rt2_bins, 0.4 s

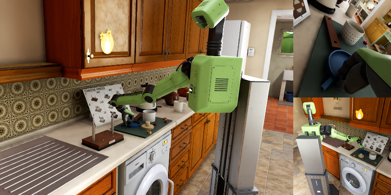R 363 -647 29, 0 0 -100, -87 -50 0, 0, tips 15 39 124, 24 52 124, 7 52 124, -10 41 59. Base. Camera 489 988 605, -15 -96 -22, -99 15 4

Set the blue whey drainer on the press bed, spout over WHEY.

0 130 129 147 129 129 111 255 128 128 128 128 128 128 128 127 128 128 129 126 128 128 128
